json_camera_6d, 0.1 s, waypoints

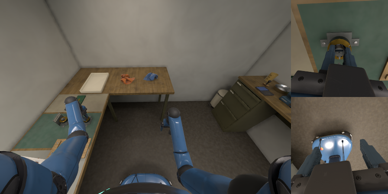R 179 258 778, 0 69 72, 100 1 -1, 94. L -531 185 855, -1 69 73, -20 71 -67, 23. Base. Camera 803, 0 -69 -72
{"right": {"position": [0.179, 0.258, 0.778], "rotation": [0.012, -0.724, 0.689, 1.000, 0.009, -0.009], "gripper": 0.094}, "left": {"position": [-0.531, 0.185, 0.855], "rotation": [0.979, 0.153, -0.134, -0.203, 0.711, -0.673], "gripper": 0.023}, "base": [0.000, 0.000, 0.000]}

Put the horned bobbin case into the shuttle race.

{"right": {"position": [0.177, 0.257, 0.780], "rotation": [0.012, -0.723, 0.691, 1.000, 0.008, -0.010], "gripper": 0.094}, "left": {"position": [-0.531, 0.195, 0.865], "rotation": [0.980, 0.143, -0.137, -0.198, 0.715, -0.671], "gripper": 0.000}, "base": [0.000, 0.000, 0.000]}
